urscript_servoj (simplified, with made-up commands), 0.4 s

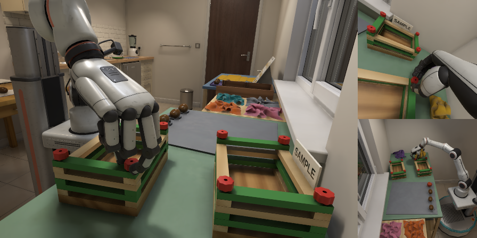R joints 57 30 68 9 64 -65, 528 -549 129, 0 0 -100, 94 -34 0, 23, tips 21 42 176, 33 86 178, 9 86 178, -14 58 94, -31 55 84. Torso joints 348. Base. Camera 689 -908 347, -18 93 -32, 98 20 4
servoj([1.0014, 0.5153, 1.1865, 0.1620, 1.1196, -1.1389])
rq_move(213)
set_thumb([0.021, 0.042, 0.176])
set_index([0.033, 0.086, 0.178])
set_middle([0.009, 0.086, 0.178])
set_ring([-0.014, 0.058, 0.094])
set_little([-0.031, 0.055, 0.084])
set_torso([0.348])
set_base([0.000, 0.000, 0.0000])

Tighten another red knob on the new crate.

servoj([1.0010, 0.5126, 1.1913, 0.1624, 1.1179, -1.1386])
rq_move(248)
set_thumb([0.024, 0.069, 0.168])
set_index([0.031, 0.074, 0.174])
set_middle([0.008, 0.072, 0.172])
set_ring([-0.014, 0.058, 0.090])
set_little([-0.030, 0.056, 0.080])
set_base([0.000, 0.000, -0.0001])
